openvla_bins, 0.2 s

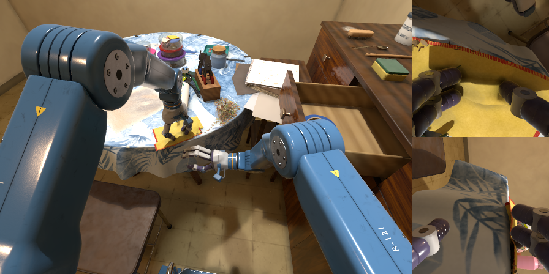R -62 87 717, -97 1 23, -17 -68 -71, 59, tips 0 -39 145, 12 37 147, -12 37 147. L -102 -12 741, 3 64 77, -74 53 -41, 35, tips 0 26 145, 12 -26 146, -12 -26 147. Head 9 47. Camera 1320, 0 -67 -74

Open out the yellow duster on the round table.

128 128 128 128 128 128 121 128 128 128 128 128 128 128 128 128 108 129 127 128 138 142 81 128 128 128 128 128 128 128 128 128 128 128
